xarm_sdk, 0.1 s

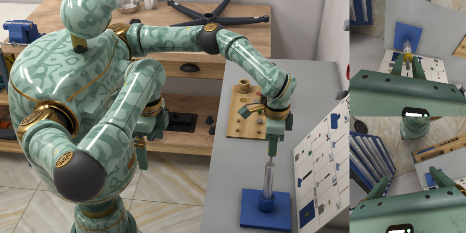R 283 -162 360, 0 0 -100, 0 100 0, 110. L 565 33 258, 1 2 -100, -11 99 2, 24. Base. Camera 610 -969 1099, -25 76 -60, 96 28 -4
right.set_servo_cartesian([282.5, -162.0, 359.6, 180.0, 0.0, 180.0])
right.set_gripper_position(850)
left.set_servo_cartesian([564.6, 33.2, 257.8, 178.9, 0.7, -173.5])
left.set_gripper_position(185)
base.move(0.0, 0.0, 0.0)

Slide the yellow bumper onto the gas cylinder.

right.set_servo_cartesian([282.4, -161.7, 359.7, 180.0, 0.0, 180.0])
left.set_servo_cartesian([564.3, 33.6, 237.2, 179.1, 0.8, -173.5])
left.set_gripper_position(0)
base.move(0.0, 0.1, 0.0)
